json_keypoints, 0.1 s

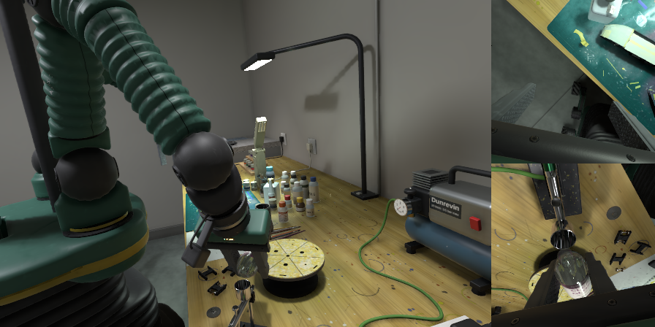R 227 -469 871, 41 23 -88, -49 87 0, 37. L 480 287 951, 0 0 -100, 0 -100 0, 110. Base. Camera -64 -811 1162, 65 73 -21, 72 -68 -11
{"right": {"points": [177.7, -497.4, 976.3, 241.0, -493.9, 870.6, 213.2, -444.7, 870.7]}, "left": {"points": [479.9, 287.5, 1070.7, 479.7, 222.5, 950.7, 479.7, 352.5, 950.7]}, "base": [0.0, 0.0, 0.000]}

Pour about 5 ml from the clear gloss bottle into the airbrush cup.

{"right": {"points": [173.6, -500.2, 971.7, 241.8, -492.8, 869.5, 215.0, -445.6, 869.5]}, "left": {"points": [479.8, 287.5, 1070.8, 479.6, 222.5, 950.9, 479.6, 352.5, 950.8]}}
